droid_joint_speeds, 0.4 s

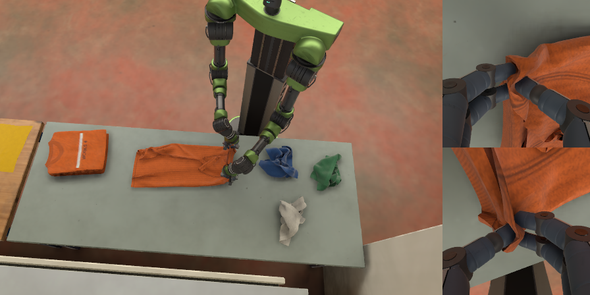R joints -35 -10 103 36 -75 114, 330 31 868, 0 0 -100, 13 -99 0, 0, tips 0 -6 141, 12 7 143, -12 7 143. L joints -4 1 91 35 -72 117, 502 131 869, 0 0 -100, 46 -89 0, 0, tips 0 6 141, 12 -9 145, -12 -8 145. Torso joints 748. Base. Camera 1021 386 2599, -35 -21 -91, -55 83 2

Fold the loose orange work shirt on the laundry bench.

[0.17, 0.00, 0.42, -0.01, -0.37, 0.19, 1.00, 0.000, 0.003, 0.000, 0.000, -0.004, -0.001, 0.000, -0.004, -0.002, -0.11, 0.11, 0.30, -0.09, -0.28, 0.32, 1.00, 0.000, -0.002, -0.002, 0.000, 0.000, 0.000, 0.000, 0.000, 0.000, 0.000, 0.000, 0.000, 0.000]
